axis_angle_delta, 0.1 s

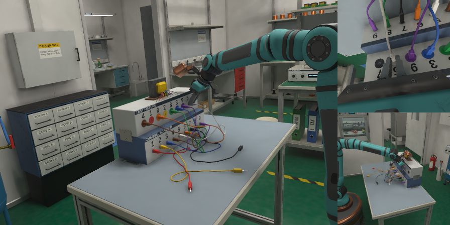R 798 -202 174, 57 7 -82, -13 99 0, 12. Camera -41 804 481, 68 -68 -26, -72 -69 -9

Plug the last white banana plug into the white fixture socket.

position: 1.0 0.1 0.0; rotation: 0.26 -0.92 0.28 0.4; gripper: 0.0
